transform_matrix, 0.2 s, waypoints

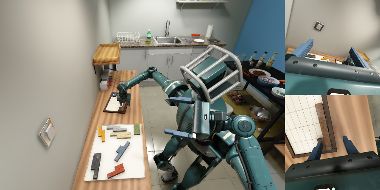R 324 -521 64, -12 -20 -97, -87 49 0, 61. L 353 131 537, 75 -66 -7, -59 -71 39, 110. Base. Camera 589 404 880, -34 -72 -60, -91 42 1
right matrix: -0.480 -0.870 -0.116 0.324 -0.846 0.494 -0.200 -0.521 0.231 0.002 -0.973 0.064; gripper: 0.061
left matrix: 0.305 -0.592 0.746 0.353 0.247 -0.707 -0.663 0.131 0.920 0.387 -0.069 0.537; gripper: 0.110
base: 0.000 0.000 0.000

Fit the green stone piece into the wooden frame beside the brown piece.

right matrix: -0.460 -0.886 -0.046 0.322 -0.883 0.463 -0.076 -0.463 0.088 0.006 -0.996 0.067; gripper: 0.065
left matrix: 0.306 -0.592 0.745 0.353 0.247 -0.707 -0.663 0.131 0.920 0.387 -0.069 0.537
